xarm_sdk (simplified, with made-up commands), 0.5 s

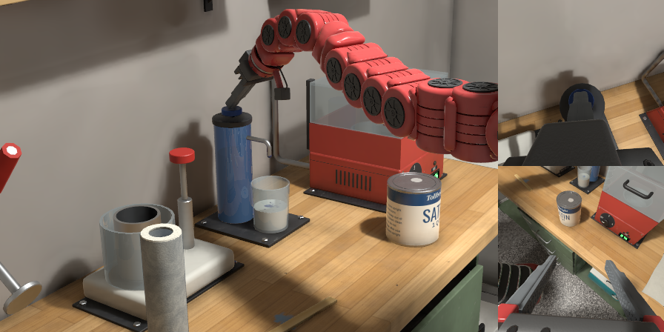R 627 -117 1173, 10 67 -73, 99 -16 0, 80. L 779 567 1173, 60 38 -70, 53 -85 0, 0. Camera -899 776 1658, 93 -13 -35, -15 -99 -3
right.set_servo_cartesian([627.3, -117.1, 1173.2, -179.8, -43.0, 80.9])
right.set_gripper_position(850)
left.set_servo_cartesian([778.6, 567.0, 1173.2, -179.9, -45.3, 31.9])
left.set_gripper_position(0)

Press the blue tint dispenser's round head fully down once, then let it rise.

right.set_servo_cartesian([628.8, -115.3, 1173.0, -179.8, -42.9, 80.9])
left.set_servo_cartesian([762.3, 557.4, 1227.9, -180.0, -42.5, 32.0])
left.set_gripper_position(442)
